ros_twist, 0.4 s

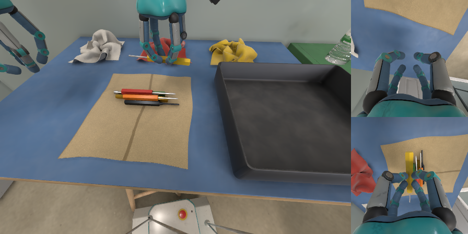R 434 -32 108, -1 0 -100, -42 91 1, 14, tips 0 -13 121, 14 0 122, 0 14 122, -14 0 122. L 430 233 118, 0 0 -100, -69 -72 0, 29, tips 0 21 123, 21 0 123, 0 -21 123, -21 0 123. Base. Head -9 52. Camera 151 -11 253, 61 -9 -79, -15 -99 0

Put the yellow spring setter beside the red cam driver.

right_twist: {linear: {x: -0.029, y: 0.143, z: -0.049}, angular: {x: 0.01, y: 0.01, z: 0.28}}
right_gripper: {position: 0.000}
right_thumb: {thumb_x: 0.000, thumb_y: -0.001, thumb_z: 0.003}
right_index: {index_x: -0.003, index_y: 0.003, index_z: -0.001}
right_middle: {middle_x: 0.000, middle_y: 0.000, middle_z: 0.000}
right_ring: {ring_x: 0.002, ring_y: 0.003, ring_z: -0.001}
left_twist: {linear: {x: 0.000, y: 0.000, z: 0.000}, angular: {x: 0.00, y: 0.00, z: 0.00}}
left_gripper: {position: 0.029}
left_thumb: {thumb_x: 0.000, thumb_y: 0.000, thumb_z: 0.000}
left_index: {index_x: 0.000, index_y: 0.000, index_z: 0.000}
left_middle: {middle_x: 0.000, middle_y: 0.000, middle_z: 0.000}
left_ring: {ring_x: 0.000, ring_y: 0.000, ring_z: 0.000}
cmd_vel: {linear: {x: 0.000, y: 0.000}, angular: {z: 0.000}}
head: {pan: 0.00, tilt: 0.00}
